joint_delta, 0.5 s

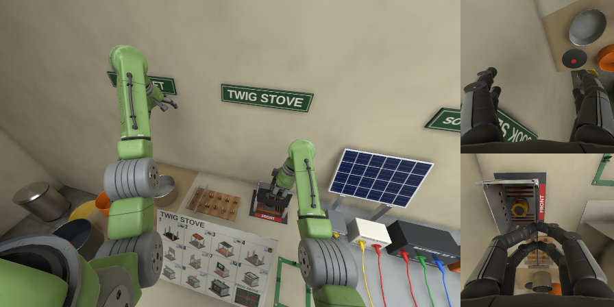R joints -7 5 71 35 64 -141 -112, 566 -101 197, 1 16 -99, -100 6 0, 0, tips 18 -6 145, 18 6 146, -18 5 146, -18 -6 145. L joints 20 40 67 29 52 -137 5, 662 411 465, 44 16 -88, -81 48 -32, 126, tips 18 74 147, 18 -74 147, -18 -74 147, -18 74 147. Torso joints 816. Base. Camera 118 16 809, 73 13 -67, 18 -98 0

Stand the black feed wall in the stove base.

R500496466522476531474500t500525483i501466476m501466476r501534476 B500500500
